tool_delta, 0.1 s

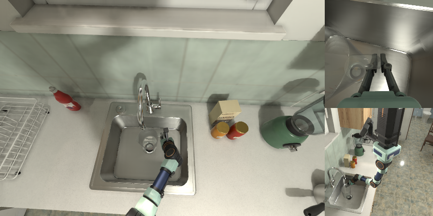R 5 853 246, -21 71 68, 96 4 26, 8. Base. Camera 1701, 0 89 46, 100 0 0

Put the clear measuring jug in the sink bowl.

R495499505500500500492 B500500500
